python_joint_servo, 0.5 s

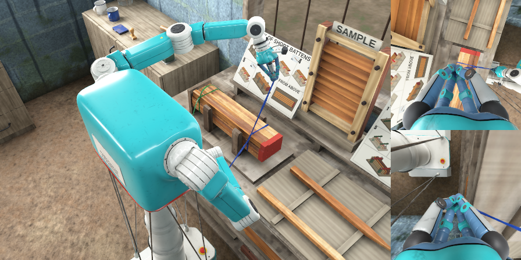R joints 21 18 -67 101 23 -90 116, 264 -76 797, 5 0 -100, 72 -69 4, 0, tips 0 -4 124, 7 0 128, 0 3 127, -7 0 128. L joints 100 15 -71 41 108 -74 105, 589 -59 1224, 11 -43 -90, -53 -79 31, 0, tips 0 5 125, 7 0 127, 0 -5 127, -6 0 128. Torso joints 592. Base. Camera -320 -792 2093, 40 58 -71, 79 -62 -6
right.servo_j([0.374, 0.321, -1.161, 1.760, 0.410, -1.571, 2.028])
right.gripper.move(0.000)
right.move_thumb(0.000, -0.004, 0.124)
right.move_index(0.007, 0.000, 0.128)
right.move_middle(0.000, 0.003, 0.127)
right.move_ring(-0.007, 0.000, 0.128)
left.servo_j([1.739, 0.260, -1.245, 0.712, 1.881, -1.290, 1.828])
left.gripper.move(0.000)
left.move_thumb(0.000, 0.005, 0.125)
left.move_index(0.007, 0.000, 0.127)
left.move_middle(0.000, -0.005, 0.127)
left.move_ring(-0.006, 0.000, 0.128)
torso.move(0.592)
base.move(0.000, 0.000, 0.000)

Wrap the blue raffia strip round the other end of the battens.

right.servo_j([0.363, 0.317, -1.173, 1.742, 0.397, -1.551, 2.029])
right.move_thumb(0.000, 0.012, 0.114)
right.move_index(-0.024, 0.000, 0.109)
right.move_middle(0.000, -0.024, 0.109)
right.move_ring(0.024, 0.000, 0.110)
left.servo_j([1.718, 0.360, -1.302, 0.948, 1.888, -1.202, 1.948])
left.move_thumb(0.000, -0.014, 0.113)
left.move_index(-0.021, 0.000, 0.109)
left.move_middle(0.000, 0.024, 0.110)
left.move_ring(0.025, 0.000, 0.109)
